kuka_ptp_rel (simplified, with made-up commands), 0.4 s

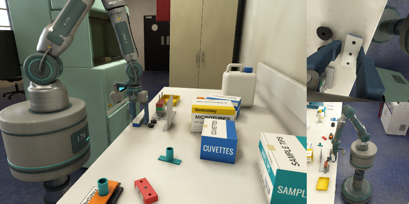R joints -21 29 136 0 14 -64, 372 131 13, 0 0 -100, -100 9 0, 44. Torso joints 254. Camera 626 -776 399, -17 94 -30, 98 18 -1

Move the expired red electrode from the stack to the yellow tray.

PTP_REL {A1 -0.13, A2 -3.45, A3 0.49, A4 0.01, A5 2.95, A6 0.12}
